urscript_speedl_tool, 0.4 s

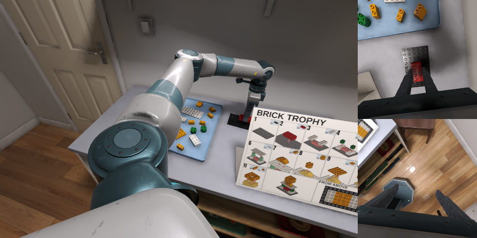R 462 345 -198, 0 100 0, 38 0 -93, 128. L 355 549 640, 0 100 0, 38 0 92, 30. Base. Head 68 41. Camera 591, 0 66 75, 100 0 0

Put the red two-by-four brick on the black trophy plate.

speedl(in_tool([0.000, 0.000, 0.000, 0.00, 0.00, 0.00]), a=5) # right
rq_move(0) # right
speedl(in_tool([-0.001, 0.000, 0.002, 0.00, 0.00, 0.00]), a=5) # left
rq_move(214) # left
set_base([0.000, 0.000, 0.000])
set_head([0.00, 0.00])
